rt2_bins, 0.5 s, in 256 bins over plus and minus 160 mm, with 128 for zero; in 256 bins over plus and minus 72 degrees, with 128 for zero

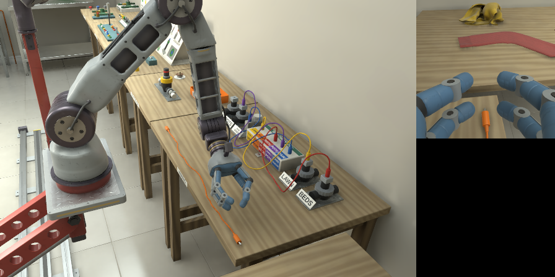R 617 -306 970, -10 -90 -42, -99 10 3, 24, tips 18 -20 147, 18 20 147, -18 20 147, -18 -20 147. Base. Camera 240 -952 1602, 35 78 -51, 92 -40 2

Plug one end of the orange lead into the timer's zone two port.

0 123 120 124 128 128 128 255 128 136 126 128 117 124 128 117 124 128 139 124 128 128 128
